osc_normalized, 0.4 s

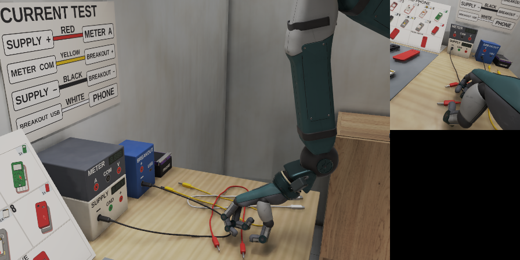R 426 196 841, 7 47 -88, 99 -15 0, 15, tips 17 26 106, 17 68 108, 6 44 74. Base. Camera 256 855 1330, 37 -87 -33, -92 -39 0

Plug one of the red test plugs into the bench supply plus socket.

[0.003, -0.003, -0.124, 0.000, 0.000, 0.000, 0.68, 0.000, 0.000, 0.000, 0.000, 0.000, 0.000, 0.000, 0.000, 0.000, 0.000, 0.000, 0.000]
